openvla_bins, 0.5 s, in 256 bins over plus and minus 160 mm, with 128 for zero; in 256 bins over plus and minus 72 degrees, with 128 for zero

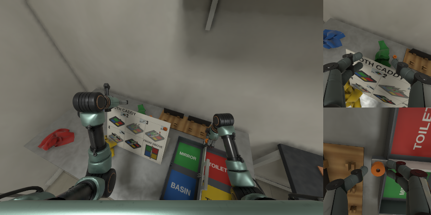R 302 217 708, 0 66 75, -22 73 -64, 38, tips 0 -28 145, 12 27 147, -12 27 147. L -238 -28 595, 0 -4 100, 100 0 0, 59, tips 0 39 146, 12 -38 147, -12 -38 147. Base. Head 0 49. Camera 1555, 0 -66 -75

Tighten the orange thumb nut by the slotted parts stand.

128 129 129 129 127 127 65 128 130 128 128 125 128 128 125 128 128 128 128 128 128 128 121 128 128 128 128 128 128 128 128 128 128 128 128 128 128
